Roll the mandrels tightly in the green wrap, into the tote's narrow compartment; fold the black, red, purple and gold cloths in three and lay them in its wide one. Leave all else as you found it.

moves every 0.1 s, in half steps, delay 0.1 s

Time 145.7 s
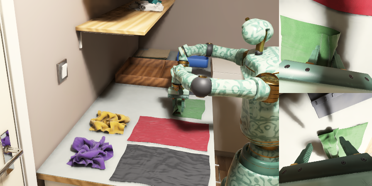C523 R569671670494596473597500476081e619627739 L561683623507600498403507524034e573620553

R492504462525500496500
R492506462525500496500
R494506465523500496503
R496508473517500497500
R499508482511500498500
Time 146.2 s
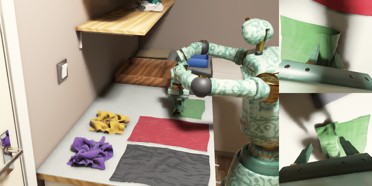C523 R567673661499600495597500476084e607619723 L561683623507600498403507524034e573620553

R502510490
R500512498
R500514500
R500512500
hold
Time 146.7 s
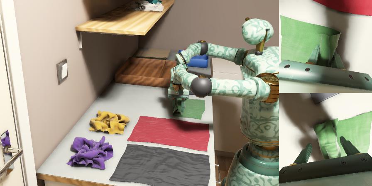C523 R566676658500600500597500476084e604620719 L561683623507600498403507524034e573620553

R502502500
hold
hold
R502506498
R502512498
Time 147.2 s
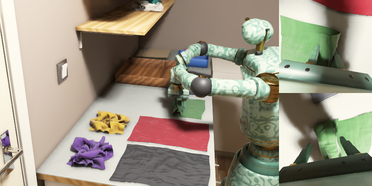C523 R566677658500600500597500476084e604621719 L561683623507600498403507524034e573620553

R500518500
R500520500
R500522500
R500520500
R500514500
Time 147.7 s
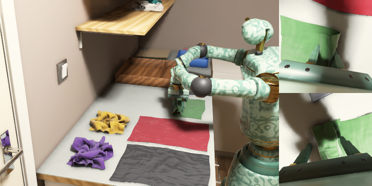C523 R566683658500600500597500477084e604624719 L561683623507600498403507524034e573620553

R500508500500500500497
R498504500 L500500500502500502500
R498500502 L500500502503500507503
R496498501 L500498502505500509500
R496498501500500500497 L498498502503500509500
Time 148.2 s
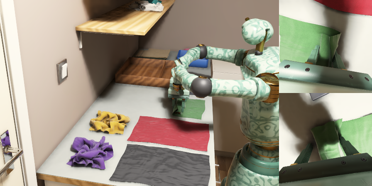C523 R566685658500600500597500477081e604626719 L561684623505600499403505524037e573620553

R496498501 L496498499501500506500
R494498501 L494500501
R492498501 L492500501
R492500501500500500496 L491500503
R493500503 L491498503
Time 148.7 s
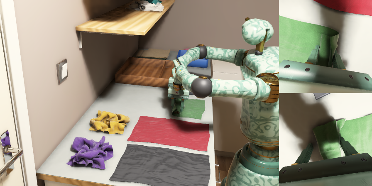C523 R564685659500600500597500477074e604626718 L559684623500600500403500524037e573620552

R493498503 L489498502
R493498503 L489498502
R491500503500500502496 L489498502
R491500503 L489498502
R494498501 L489500502
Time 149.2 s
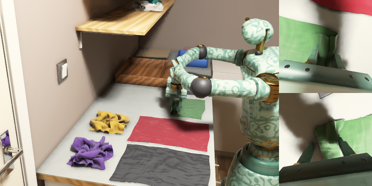C523 R562685660500600500597500477070e603626718 L556683624500600500403500524037e572621553

R496498501 L489500502
R496498501500500500496 L491498503
R496500501 L493498503
L496498501
hold
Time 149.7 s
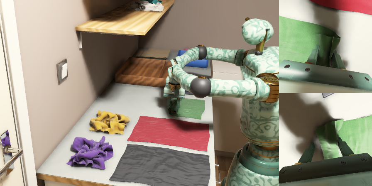C523 R560685660500600500597500476066e603626718 L553684625500600500403500524037e572621554

R500498500 L500498500
hold
hold
hold
R500498500500500500497 L498498500
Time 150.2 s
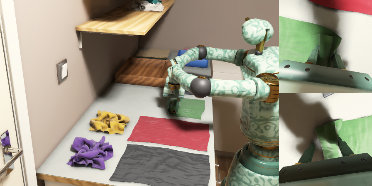C523 R559685660500600500597500476066e603626717 L553684625500600500403500524037e572621555

R498498500500500500494 L496498501
R496500501 L494500501
R496500501500500500497 L494500501
R496498501 L491498503
R496498501 L491498503
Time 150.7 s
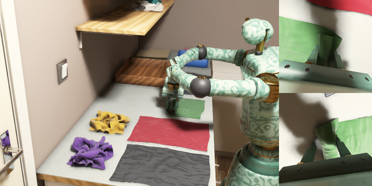C523 R558685660500600500597500476057e603626717 L552684625500600500403500524037e572622555

R494498501 L489500502
R494500501500500500495 L489500502
R493500503 L489498502
R493498503500500500497 L489498502
R493498503 L489500502
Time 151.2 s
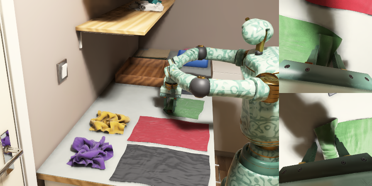C523 R557685661500600500597500477053e603627716 L549683626500600500403500524037e572622557

R494498501502500500497 L489500502
R496500501 L491498503
R496500501500500500497 L494498501
L494498501
R498498500
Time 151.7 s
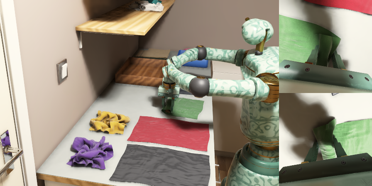C523 R555685661500600500597500476044e602627715 L546683626500600500403500524037e572622558

L498500500
hold
hold
hold
R502500500500500502497 L502498500500500500497
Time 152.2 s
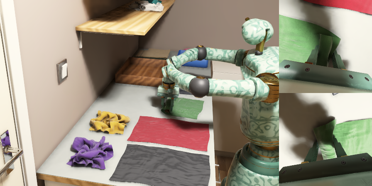C523 R555685661500600500597500476044e602627715 L546684627500600500403500524037e572623559

hold
R504500499500500500497 L502500500
R504500499 L502500498500500502497
R504500499500500500497 L502500498
R504502501 L502500498
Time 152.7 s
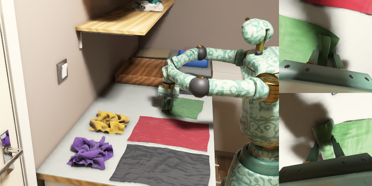C523 R555685661500600500597500477038e602627716 L546684627500600500403500524033e572623559

R504502499500500500497 L504502501
R504500499
R504500499 L502500500
hold
hold
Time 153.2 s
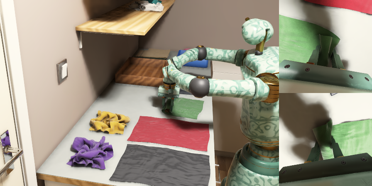C523 R556685661500600500597500476033e602627716 L546684626500600500403500524033e572623558

R502500498500500500497
R502500498500500500508
hold
hold
hold
hold
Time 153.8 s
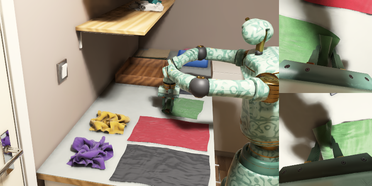C523 R556685661500600500597500476033e602627716 L546684626500600500403500524033e572623558

hold
hold
hold
L502500500
hold
hold
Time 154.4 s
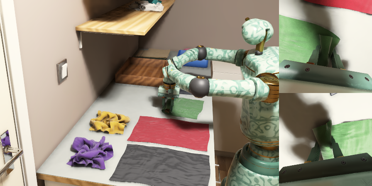C523 R556685661500600500597500476033e602627716 L546684626500600500403500524033e572623558

hold
R502498500501500506500 L502498500503498507500
R502496500504500515500 L502496500504498515500
R502494498504498523500 L502494500505500521500
R502494498506498525500 L502494500506500525500
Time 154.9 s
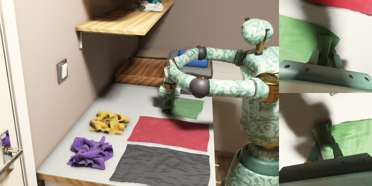C523 R556685661495600501597506476033e603627717 L546684626495600502403494523033e572622557

R502494498506500525500 L502494500506500525497
R502492498504500523500 L502494500506500523496
R502492500505500521500 L502494500507500521509
R502494502505500521500 L502492500505500521500
R502496500504500515500 L502494498504498513500
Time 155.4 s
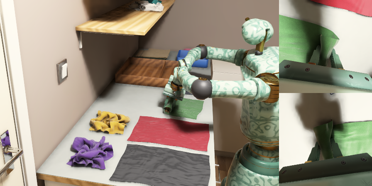C523 R556684661475597505594526477031e605626721 L546683626475597507406474523029e573622551

hold
L500500500500500500500
hold
hold
hold
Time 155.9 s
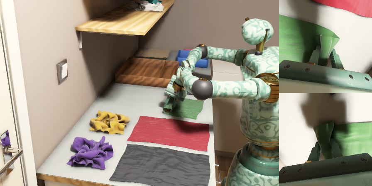C523 R556683661467594508591534478031e605626722 L546682626468594508408466521031e573622550

L502496500500500500507
L504494499500500500513
L504494499
L502492498500500500510
L500490500503500494500
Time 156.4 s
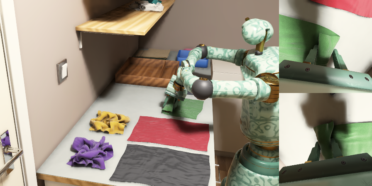C523 R557683661467594508591534478031e605626722 L547681626468594508408466521044e573621550

L500488502508500487510
L497486504515502480500
L495484503518504475510
L493486503523504473500
L493490503524502476505
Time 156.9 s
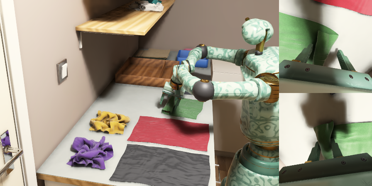C523 R557683661467594508591534478031e605626722 L546678627481597518405477520074e574622546

L495496503526502480500
L497498504527504484504
L499500506531504485500
L497500506533504485504
L497500506535504485500
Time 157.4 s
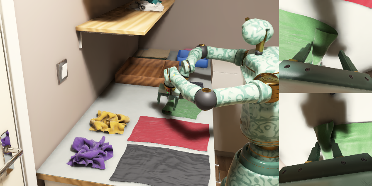C523 R557683661467594508591534478031e605626722 L545677628500591541402491520083e576630539

L497500506535504485505
L499500506535504485500
L499500506533504487504
L497502504530502489500
L499502504528502490504
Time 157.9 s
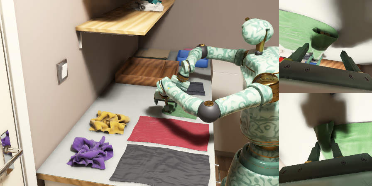C523 R557683661467594508591534478031e605626722 L544677630514573567403498522096e579642534

L499500504521502493500
L501498504517502495500
hold
L502500500
hold
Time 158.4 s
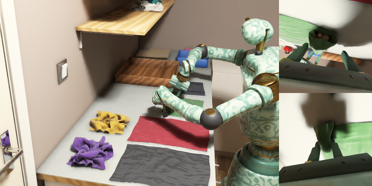C523 R557683661467594508591534478031e605626722 L544677630519559578403500524100e582649533

hold
L502500498491500503497
L502500498485500504500
L503498496477500504500
L503500496473500506495
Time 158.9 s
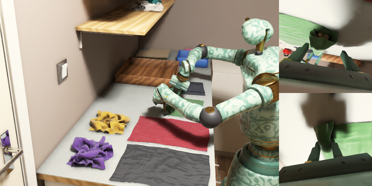C523 R557683661467594508591534478031e605626722 L544678630518565574403500524097e581647533

L501500496468500507500
L503500494466500509497
L503500494466500509500
L503500494466500509497e483454528
L503502496468500509500
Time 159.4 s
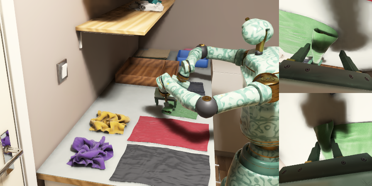C523 R557683661467594508591534478031e605626722 L544678629512585552403500523086e577637538

L503502496468500507496
L503504494468500507500
R500498500500500498500 L503506494468500507495
R500500500499500496500 L505512497468500507500
R500500498499500494500 L505514497468500507496
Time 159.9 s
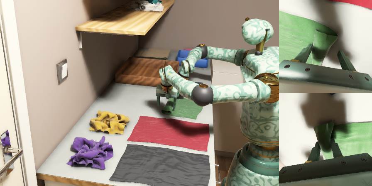C523 R556683661467594508592533478031e605626721 L545679628507596528403500523077e573628547

R502500500497500493500 L503514494470500507500
R500498500497500493503 L503512494472500508495
R500500500497500491500 L505510497479500505500
R500500498500500490500 L502506500487500504497
R500500498498500488500 L500504500494500501500
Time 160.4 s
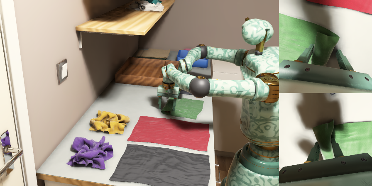C523 R556684661475597506594526477034e605626721 L545683627500600502403500523065e572623558

R500500500496500485500 L500502498498500500497
R500502500495500483500 L500500500
R500504500495500481503 L498500500500500500497
R500504500495500479500 L496498501
R500504502497500481500 L496498501500500500497
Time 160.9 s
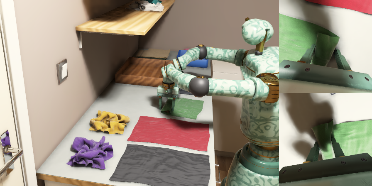C523 R556684661490599502597510477037e604626718 L545684627500600500403500523059e572622559

R500502500496500485500 L496498501
R498500500497500491500 L496500501
R496500501499500496500 L494500501
R496500501 L494498501500500502496
R494500501 L494498501
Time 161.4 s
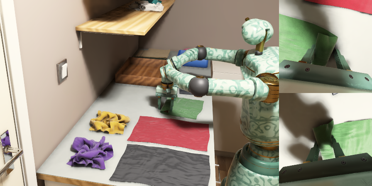C523 R555685661500600500597500477037e602627716 L543684627500600500403500523052e572623560

R491498503 L494498501
R491498503 L494500499
R492498501 L494500499500500500496
R492498501 L496498501
R494500501 L496498501
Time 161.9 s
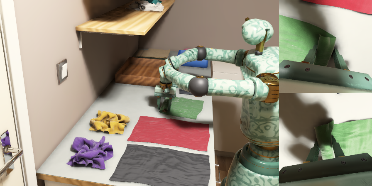C523 R552685662500600500597500477037e602627715 L541684627500600500403500523048e572623561

R496500501
hold
hold
hold
hold
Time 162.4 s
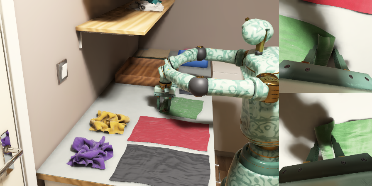C523 R552685662500600500597500477037e601627714 L541684628500600500403500523048e572623562

hold
hold
hold
R502498500500500500497 L504500499500500500497
hold
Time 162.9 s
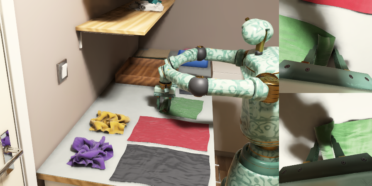C523 R552685662500600500597500477037e601627714 L541684628500600500403500523048e572623562

R502500500 L506498499500500500497
L508498499
R502500498 L506498499502500500497
R502498498502500502500 L504500499
R502498498503500509500 L504498499503502507497
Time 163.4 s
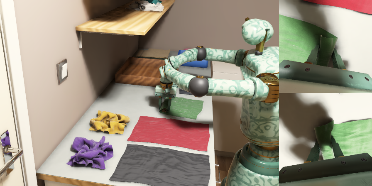C523 R552685662500600500597500477034e601627714 L542684627500600500403499523039e572623561

R502496500503500517497 L504494501503502517500
R502494500506500525496 L504492501506500527497
R502490500509500532490 L504492499507500532500
R502490498507500532500 L502492498507500532500
R504492499505500529505 L502492500507500530497e504490476
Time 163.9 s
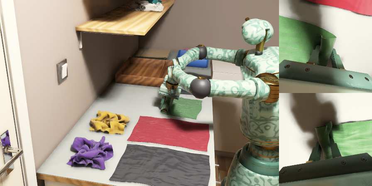C523 R552683662479598505595522477024e603626718 L543683627479598505405479523033e572622555

R500496500508500528500 L502494500508500526490
R500494500508500528500 L504492501508502526500
R502494500506500525500 L502498498506500523508
R502494500504500523500 L502498500505500521500
R502494498505500521500 L502496500505500521500
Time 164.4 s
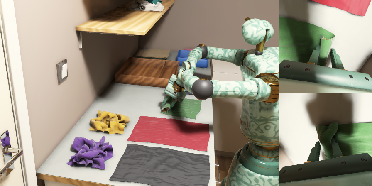C523 R553682662456589511587545479032e605626721 L543681627457589511413455521032e573621549

R502496498505500519500 L502494498505500519497
R502496498504500515500 L502496498504500515500
R502496500502500511500 L502498500502500511500
hold
L502498500500500502500
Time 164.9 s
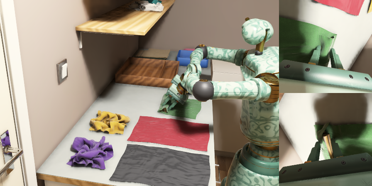C523 R553681662444582513580557481032e606627722 L543680627445582514420443519029e573622547

hold
L502498500500500500503
hold
hold
L500500500500500500497
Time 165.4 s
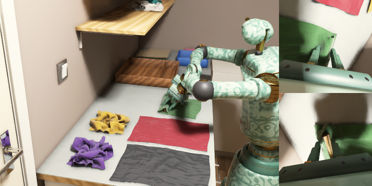C523 R553681662444582513580557481032e606627722 L543680627444582514420443519032e573622547

L502500498498500500495
hold
L502500498500500500497
L502502500
L504502501500500500497
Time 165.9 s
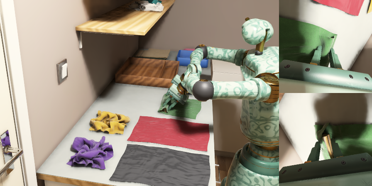C523 R553681662444582513580557481032e606627722 L544681627445582514420443519024e573622548

L504502499
L502502498500500500497
L502502498
L502502500500500500493
L502502500
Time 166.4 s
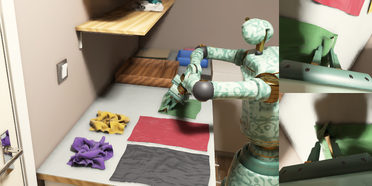C523 R553682662444582513580557481032e606627722 L544681627444582514420443519020e573622547

L502502500500500500493
L502500500500500500504
hold
hold
hold
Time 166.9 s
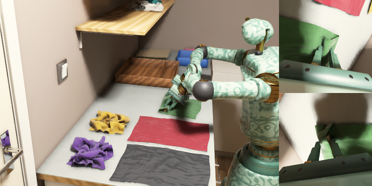C523 R553682662444582513580557481032e606627722 L544681627444582513420443519021e573622548

hold
hold
hold
hold
hold
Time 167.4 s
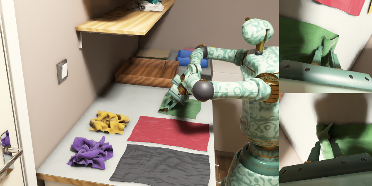C523 R553681662444582513580557481032e606627722 L544681627444582513420443519021e573622548

hold
hold
hold
hold
hold
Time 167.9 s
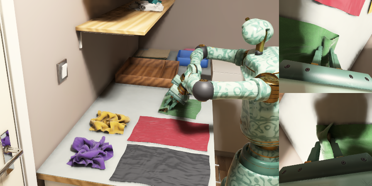C523 R553681662444582513580557481032e606627722 L544681627444582513420443519021e573622548

hold
R504498499500500500503
R509494497
R509488495501500496500
R509484495499500492497
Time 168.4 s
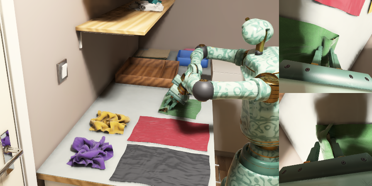C523 R554681661445582513580557481035e606626722 L544681627444582513420443519020e573622548

R507480493496500485500
R506476491495502479500
R504478488494500475500
R504484488494500475497
R500490490490500474500
